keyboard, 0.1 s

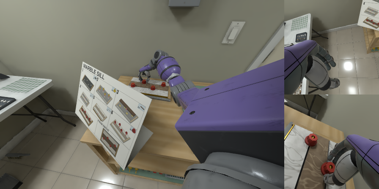R 16 410 633, 0 100 0, -87 0 50, 35, tips 15 22 124, 24 71 125, 6 72 126, -10 40 66. L -538 24 1, 14 91 -40, 30 -42 -86, 30, tips 15 -24 125, 23 -69 125, 6 -69 125, -10 -40 66. Base. Head -49 41. Camera 459, 0 66 75, 100 0 0

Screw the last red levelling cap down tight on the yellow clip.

R> d1 f2 w1 x3 thumb 0 3 0 index 0 -2 0 middle 0 -3 0 L> x1
